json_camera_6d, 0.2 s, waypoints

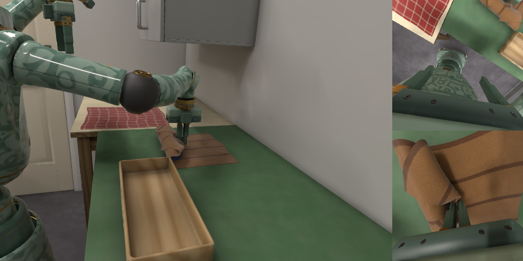R -48 35 913, -7 94 33, 95 -4 30, 7. L -386 -243 775, -6 95 32, 58 29 -76, 110. Base. Camera 357, 6 -95 -32
{"right": {"position": [-0.048, 0.035, 0.913], "rotation": [-0.295, -0.339, 0.893, 0.953, -0.038, 0.301], "gripper": 0.007}, "left": {"position": [-0.386, -0.243, 0.775], "rotation": [0.815, -0.142, 0.562, 0.576, 0.294, -0.763], "gripper": 0.110}, "base": [0.000, 0.000, 0.000]}

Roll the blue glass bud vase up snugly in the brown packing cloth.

{"right": {"position": [-0.048, 0.035, 0.912], "rotation": [-0.295, -0.343, 0.892, 0.953, -0.044, 0.298], "gripper": 0.022}, "left": {"position": [-0.386, -0.243, 0.775], "rotation": [0.815, -0.143, 0.561, 0.576, 0.294, -0.763], "gripper": 0.110}, "base": [0.000, 0.000, 0.000]}
